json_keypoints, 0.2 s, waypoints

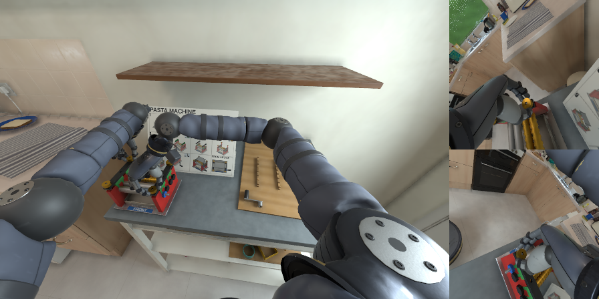R 502 -15 142, 0 0 -100, 8 100 0, 21, tips 15 26 125, 24 61 126, 6 64 125, -10 40 66, -21 39 60. L 711 23 141, 0 0 -100, -57 -82 0, 20, tips 15 -28 124, 24 -63 126, 6 -63 125, -10 -40 66, -21 -39 59. Base. Head -33 39. Camera 122 -47 545, 65 -43 -63, -55 -84 0
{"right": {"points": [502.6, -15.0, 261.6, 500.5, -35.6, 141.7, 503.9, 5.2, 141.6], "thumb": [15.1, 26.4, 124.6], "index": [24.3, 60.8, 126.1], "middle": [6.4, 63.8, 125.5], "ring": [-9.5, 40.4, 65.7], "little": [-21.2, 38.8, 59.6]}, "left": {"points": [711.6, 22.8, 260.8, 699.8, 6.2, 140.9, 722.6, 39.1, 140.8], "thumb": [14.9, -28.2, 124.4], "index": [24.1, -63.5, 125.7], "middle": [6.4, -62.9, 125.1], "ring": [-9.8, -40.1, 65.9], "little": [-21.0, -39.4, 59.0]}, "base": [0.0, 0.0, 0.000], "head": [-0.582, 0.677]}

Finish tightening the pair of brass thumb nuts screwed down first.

{"right": {"points": [503.9, -16.2, 260.1, 502.6, -28.2, 140.1, 504.3, -4.4, 140.1], "thumb": [16.1, 36.2, 122.6], "index": [23.2, 57.1, 124.3], "middle": [6.4, 61.3, 124.3], "ring": [-9.5, 40.4, 60.8], "little": [-20.3, 39.8, 54.7]}, "left": {"points": [711.5, 22.4, 260.6, 704.2, 12.6, 140.7, 717.9, 32.2, 140.6], "thumb": [16.0, -36.3, 122.6], "index": [23.0, -60.5, 124.7], "middle": [6.4, -59.5, 124.0], "ring": [-9.8, -40.0, 60.6], "little": [-21.0, -39.4, 56.0]}, "base": [0.1, 0.0, 0.000], "head": [-0.566, 0.680]}
